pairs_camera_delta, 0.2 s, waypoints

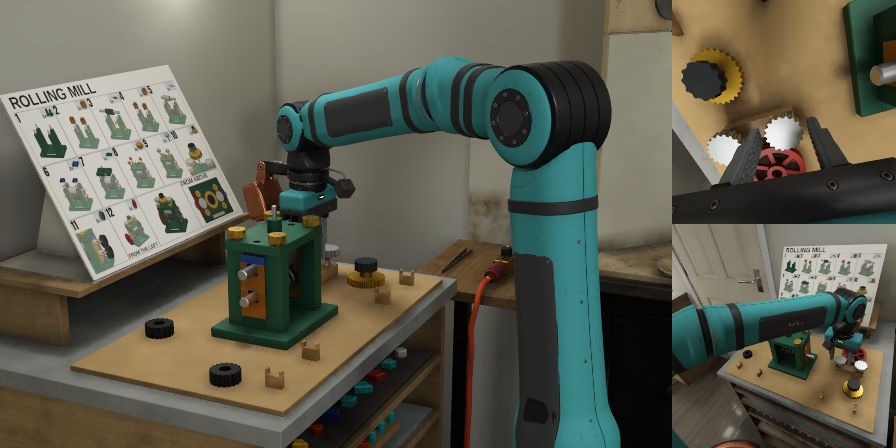R -45 55 1729, 1 96 27, -51 23 -83, 52. Camera 576, 0 -96 -27

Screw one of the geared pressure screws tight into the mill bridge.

position x=+0 y=+4 z=+1 rotation rx=-0.1 ry=-0.1 rz=+0.4 grip=-40
